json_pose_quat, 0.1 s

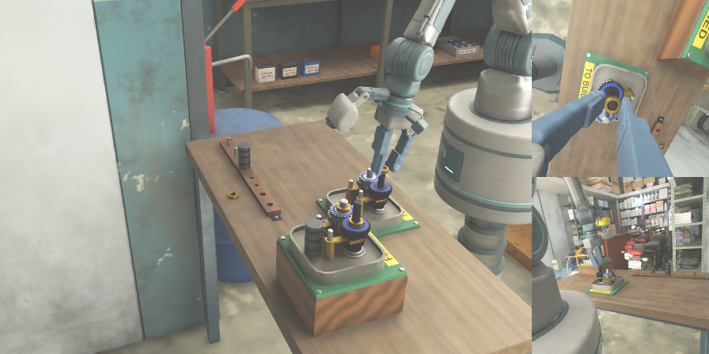R 452 249 944, 16 3 -99, 96 22 16, 24. Base. Camera 846 1301 1567, -11 -85 -51, -99 13 0
{"arm": {"position": [0.452, 0.249, 0.944], "rotation": [0.053, 0.619, 0.781, 0.063], "gripper": 0.024}, "base": [0.000, 0.000, 0.000]}

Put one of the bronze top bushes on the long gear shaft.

{"arm": {"position": [0.453, 0.249, 0.926], "gripper": 0.014}}
